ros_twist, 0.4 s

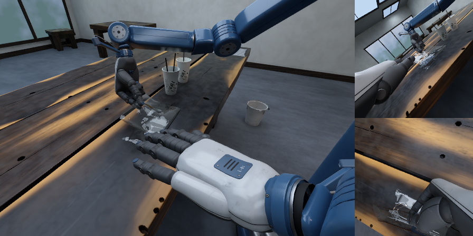R 731 -425 878, -35 84 -41, 37 -28 -89, 0, tips 21 57 177, 23 76 179, 9 64 89, -14 61 79, -31 60 72. L 674 -26 878, 13 -28 -95, -39 87 -31, 42, tips 79 -147 106, 38 -204 137, 6 -218 144, -25 -206 138, -56 -171 126. Camera 783 153 1210, -28 -77 -58, -94 33 2

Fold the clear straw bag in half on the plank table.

right_twist: {linear: {x: 0.000, y: -0.049, z: -0.044}, angular: {x: 0.05, y: 0.05, z: -0.36}}
right_gripper: {position: 0.000}
right_thumb: {thumb_x: 0.000, thumb_y: 0.000, thumb_z: 0.000}
right_index: {index_x: 0.000, index_y: 0.000, index_z: 0.000}
right_middle: {middle_x: 0.000, middle_y: 0.000, middle_z: 0.000}
right_ring: {ring_x: 0.000, ring_y: 0.000, ring_z: 0.000}
right_little: {little_x: 0.000, little_y: 0.000, little_z: 0.000}
left_twist: {linear: {x: 0.000, y: 0.000, z: 0.000}, angular: {x: 0.00, y: 0.00, z: 0.00}}
left_gripper: {position: 0.042}
left_thumb: {thumb_x: 0.000, thumb_y: 0.000, thumb_z: 0.000}
left_index: {index_x: 0.000, index_y: 0.000, index_z: 0.000}
left_middle: {middle_x: 0.000, middle_y: 0.000, middle_z: 0.000}
left_ring: {ring_x: 0.000, ring_y: 0.000, ring_z: 0.000}
left_little: {little_x: 0.000, little_y: 0.000, little_z: 0.000}
